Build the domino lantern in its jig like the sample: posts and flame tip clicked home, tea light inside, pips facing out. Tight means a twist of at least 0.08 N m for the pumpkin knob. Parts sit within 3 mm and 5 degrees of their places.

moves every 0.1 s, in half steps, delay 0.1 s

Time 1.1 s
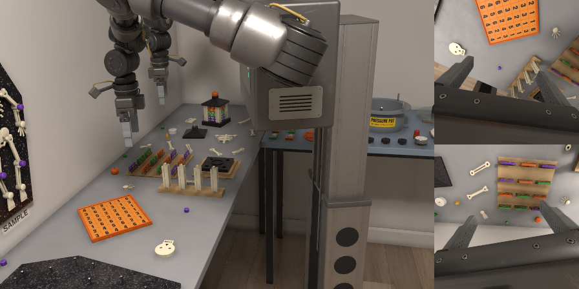C522 R445610629500600500503500400110e490507654 L434608525500600500497500600110e449505474

hold
B496500500
B487500500
B473500500
L509496500 B460500500
B450500500
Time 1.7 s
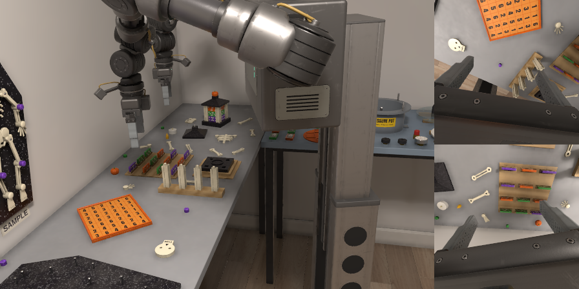C522 R451611630501600500503500400110e496507654 L440609525501600500497500600110e455505474

R512494499 B443500500
B438500500
B438500500
B440500500
B444500500
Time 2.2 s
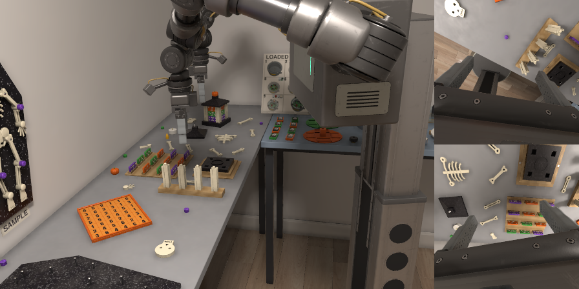C522 R481610631500600500503500400110e526507656 L470608526500600500497500600110e485505475

B451500500
B463500500
B476500500
B488500500
hold
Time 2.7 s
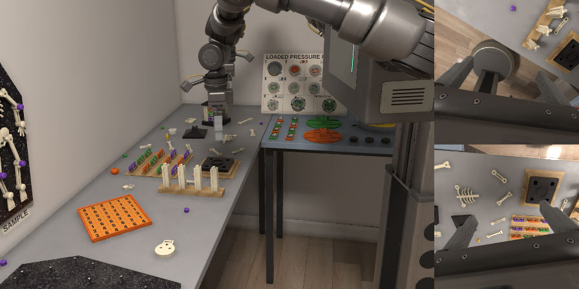C522 R505609632499600500503500400110e550507656 L495608527499600500497500600110e508505476

hold
hold
hold
hold
hold
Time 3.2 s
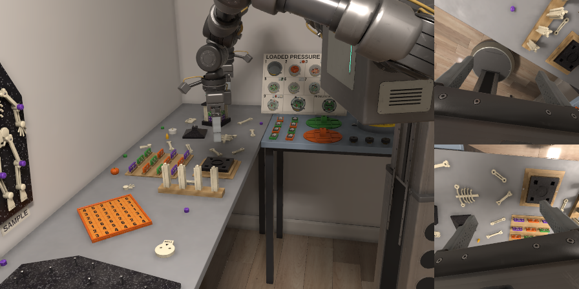C522 R504610632500600500503500400110e550507656 L494608527500600500497500600110e509505476

hold
hold
hold
hold
hold
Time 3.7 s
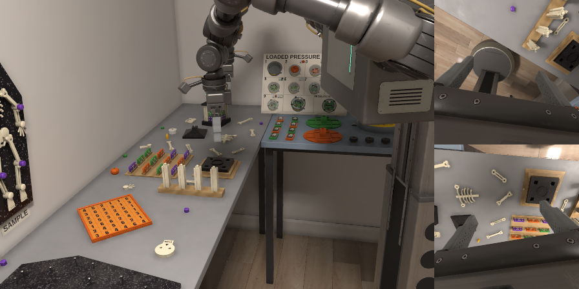C522 R504610632500600500503500400110e550507656 L494608527500600500497500600110e509505476

hold
R501500503
R504500506
R506498510499502502500
R509498513496502503500e522502510
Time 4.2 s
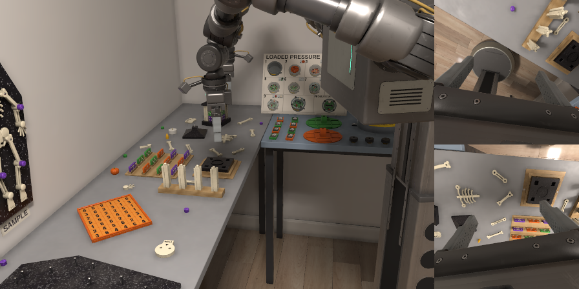C522 R505610632500600500503500400110e551507657 L494608527500600500497500600110e509505476

R513498515496502503500e524500510
R514500518496502503500e531506515
R516502517495502502500e536510517
R518504518494502504500e540514519
R521506517492502503500e540514517
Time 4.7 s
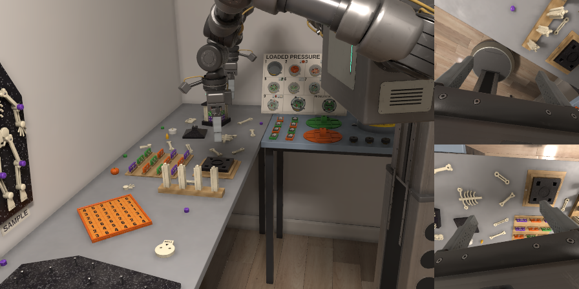C522 R508610636498600496501496400110e558509660 L494608527500600500497500600110e509505476

R522510515491502505500e544520519
R522514510489502504500e545530522
R521518503488500506500e545536522
R520522496486498506500e544540519
R518526486484496506500e542544518
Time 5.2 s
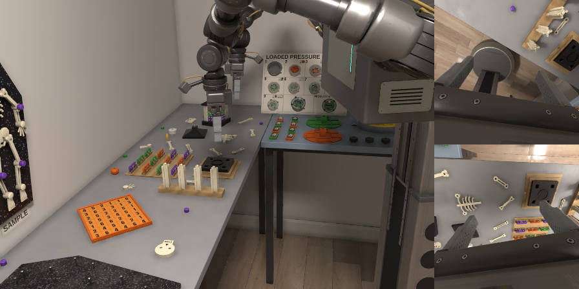C522 R513613639493599487501487401110e569515665 L494608527500600500497500600110e509505476

R513528477481494506500e536556517
R511532468481490506500e532560517
R506536456480488508500e526564515
R499536446478486509500e514570507
R494534435478482509500e505574504
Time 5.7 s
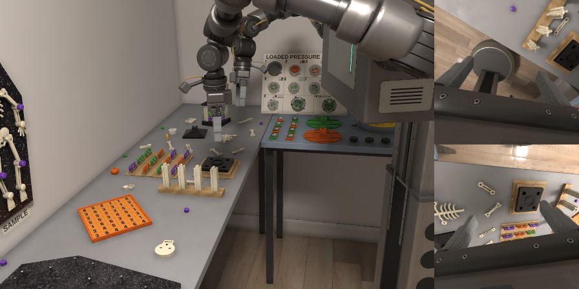C522 R516621632489595471509472405110e577529669 L494608527500600500497500600110e509504476

R487532425477478511500
R484528414479476512500e483574498
R478524407478474514500e474574494
R473518400480470515500e459566489
R471512395481466515500e445556485
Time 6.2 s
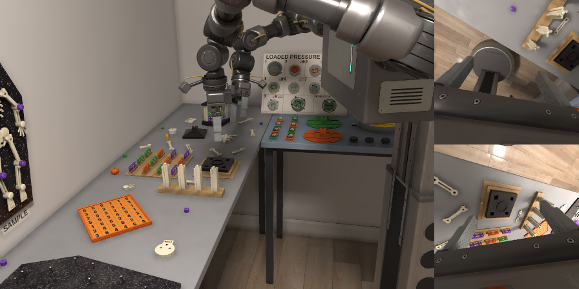C522 R512628612488586451531456416110e575547669 L494608527500600500497500600110e509504476

R470504392483462516500e436550480
R471500395486460515500e434544477
R474496403490462515500e426530473
R477494414495462515500e425516472
R479494423497462514500e424506470
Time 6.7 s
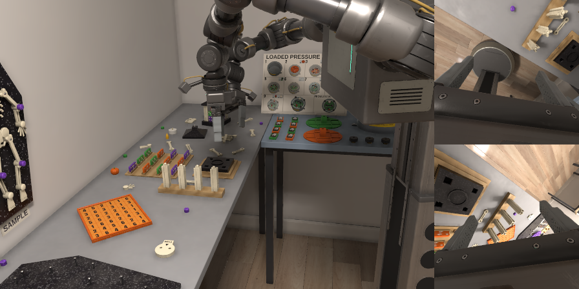C522 R505629587495578438561453436110e560559664 L494608527500600500497500600110e509505476

R481492433502462514500e422492469
R480490441504462515500e423480467
R481490453508462515500e425470466
R482494473514468513500e433462468
R482500500522474510500e441458469
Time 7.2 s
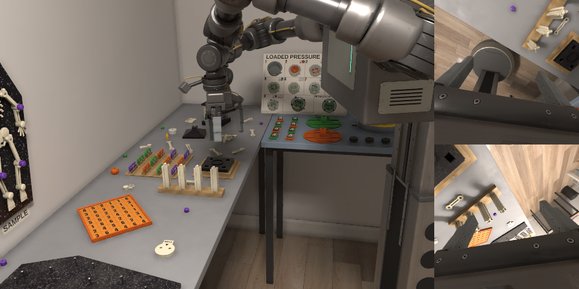C522 R500627572506581441584464459110e540556656 L494608527500600500497500600110e509505476

R478504523527480509500e448454470
R475504537530482508500e455450474
R474500545530484508500e463444475
R473494551530486508500e468442478
R472488553530490508500e473440478
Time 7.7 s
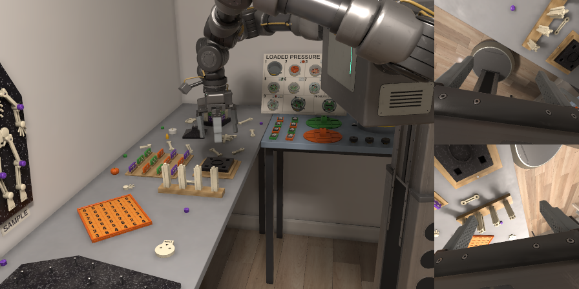C522 R494628579508592462592479468110e528545650 L494608527500600500497500600110e509505475

R474488554530490508500e476444477
R474482554528492507500e482444482
R476480555526494506500e487448485
R477480553523494507500e490452484
R479478548520494505500e492458485
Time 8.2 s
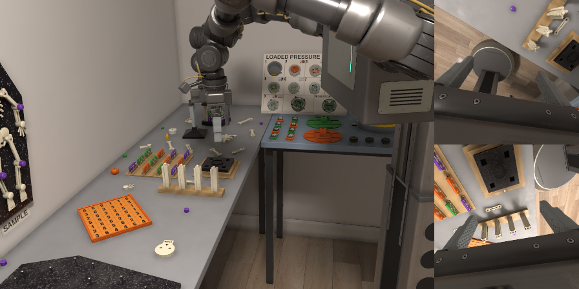C522 R488624593504599485595492471110e523531645 L494608527500600500497500600110e509505476

R483480540518496504500e494466488
R484480537516498503500e496468489
R490484531513500504500e498472490
R491486522510500503500
R495490515
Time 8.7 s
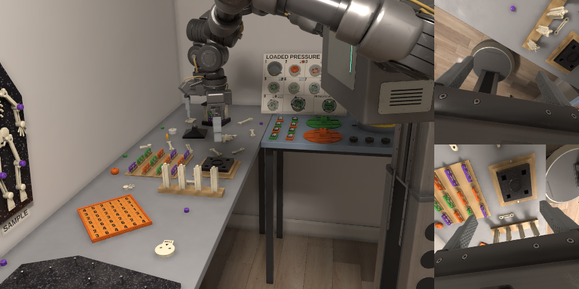C522 R484619602500600498596499473110e522522642 L494608527500600500497500600110e509505476

hold
R501500503502500501500
R500500500
hold
hold
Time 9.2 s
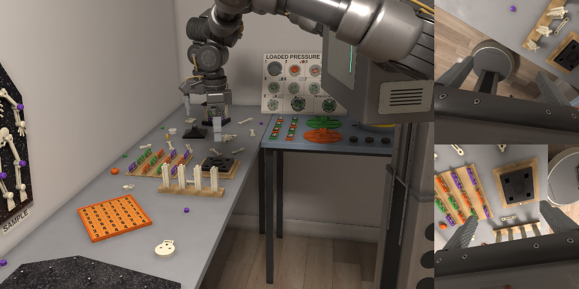C522 R483618604500600500596500473110e522521642 L494608527500600500497500600110e509505476

R503506486500500500460 L501502485500496500500
R505514467500500500460e482520487 L500506464500492500500
R509528435500498500460e467530473 L498514430500484500500
R511538408500498500460e450530451 L495520400500476500500
R513548386500500500460e436530427 L496524376500470500500
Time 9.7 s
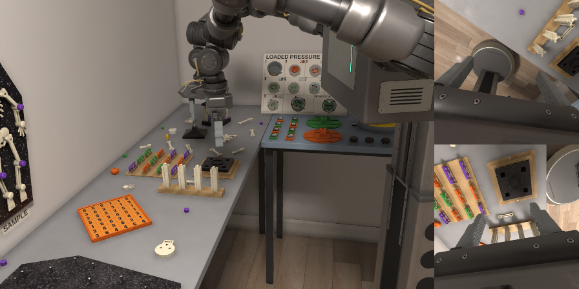C522 R485622596500600500596500474072e519524639 L494610518500600500489500599110e507505470

R515552374500500500470 L496526362500466500500
R516556370 L497526359500466500500
R516554375 L498526361500466500500
R517552382 L497526363500466500500
R517546392e459538402 L497526363500464500500e510526369
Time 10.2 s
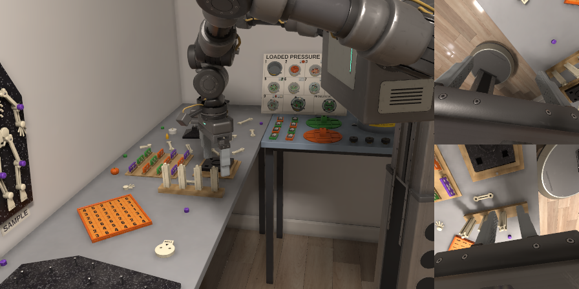C522 R488634568500600500597500474034e503533618 L493616488500600500464500593110e503507441

R511534418e472526424 L497526363500466500500e518538366
R507520448 L497526363500466500500e527552362
R502510477 L497526369498468499500e534546370
R501502494 L498522386498470499500e538542389
L499516415498478499500e534536416
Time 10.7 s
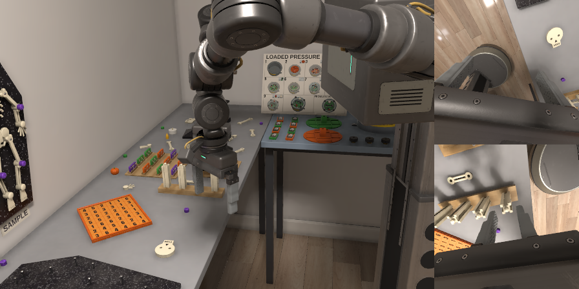C522 R490642550500600500596500474034e496540601 L492623452500600500437500577110e508516408

R501500503 L499510446500486500500
L500506473
hold
hold
hold
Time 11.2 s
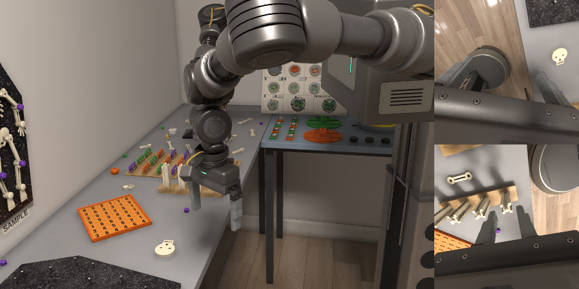C522 R490642550500600500596500474034e496540601 L492625441500600501430500571110e513521395

hold
R500510500
R500524500
R499540502501498498500
R499548502
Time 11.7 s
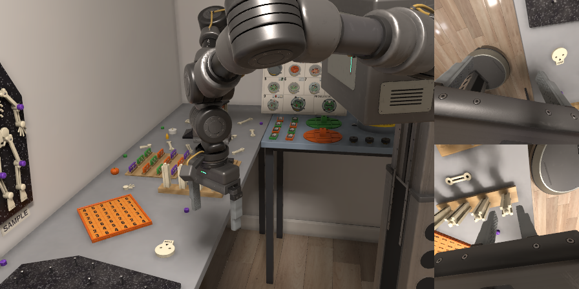C522 R490645550500600500597500474034e496541601 L492625442500600500430500571110e513521396

R500544500
R503534499
R500522500
R500514500499500502466
hold
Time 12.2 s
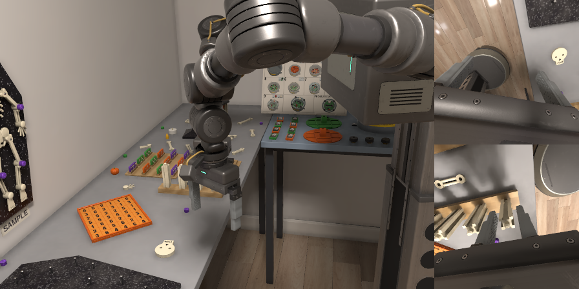C522 R490654550501600500597500475034e496549599 L492625442500600500430500572110e513521396

hold
hold
hold
hold
R500476500
R502456501
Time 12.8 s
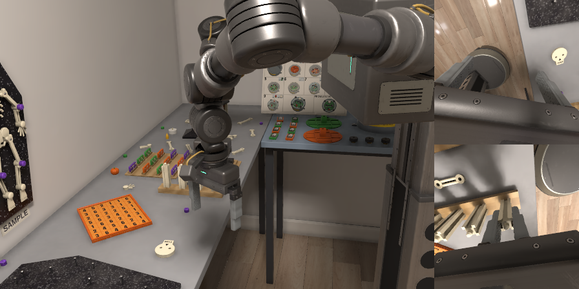C522 R490654550500600500597500475019e496549600 L492625442500600500430500572110e513521396

R502450505e499460506
R503464512
R509480537
R516494568
R522498606500502500500
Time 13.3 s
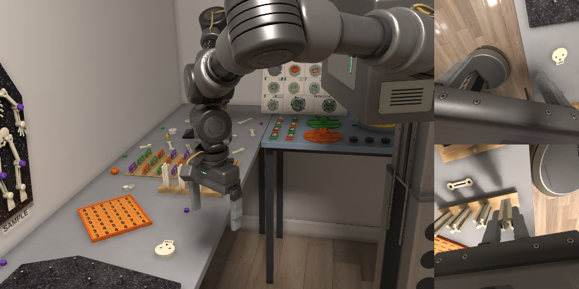C522 R491645555500600500597500475019e497542604 L492625441500600501430500572110e513521396

R528500631e553488619
R533500647
R532500645e586504630 Le500502500
R531502637e595514621
R527504622e588506598
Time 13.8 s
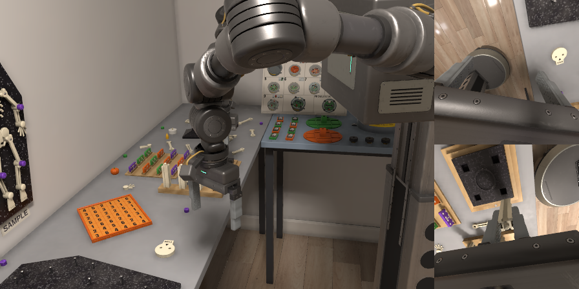C522 R497645584500600500597500474019e512541632 L492625442500600500430500572110e513521396

R522506593
R513508560
R507506528
hold
hold
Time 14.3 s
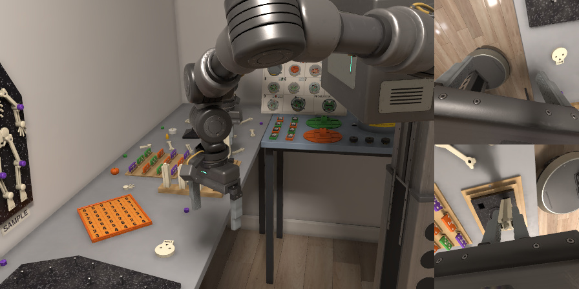C522 R502647605500600500597500474019e527542648 L492625442500600500430500572110e513521395

hold
hold
R499504497
R497510496
R497516496
